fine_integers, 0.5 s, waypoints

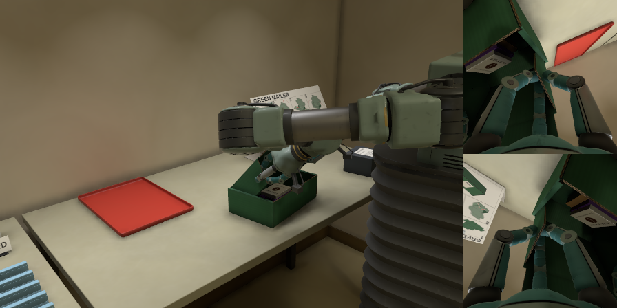R 514 -114 925, 77 -1 -64, 4 100 3, 0, tips 0 -12 146, 7 1 145, -3 2 145. L 512 111 925, 76 1 -64, -4 100 -3, 3, tips 0 14 147, 8 -2 146, -6 -4 146. Base. Camera -100 970 1367, 61 -72 -33, -77 -64 -3
51375,-11422,92504,676,22646,147,0,0,-1189,14574,678,63,14534,-275,194,14548,51216,11147,92450,-586,22709,-135,348,0,1373,14693,810,-249,14640,-561,-421,14586,0,0,0

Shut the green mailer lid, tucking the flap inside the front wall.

51383,-11418,92458,647,22657,126,2372,0,996,13218,-1995,-1125,12325,2259,-1360,12311,48123,11315,94032,-49,23289,-1,5997,0,4243,14621,3486,-1915,14664,-3445,-2002,14610,-9,-9,-2
